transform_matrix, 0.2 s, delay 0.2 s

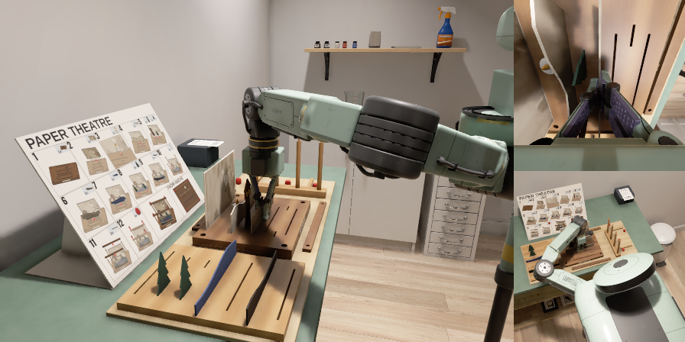R 673 11 869, 0 0 -100, -100 0 0, 2. Base. Camera 466 799 1229, 26 -92 -31, -96 -27 0
matrix: 0.000 -1.000 -0.001 0.673 -1.000 0.000 0.003 0.011 -0.003 0.001 -1.000 0.869; gripper: 0.002
base: 0.000 0.000 0.000

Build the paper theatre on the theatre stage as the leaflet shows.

matrix: 0.001 -1.000 -0.001 0.673 -1.000 -0.001 0.003 0.011 -0.003 0.001 -1.000 0.868; gripper: 0.006
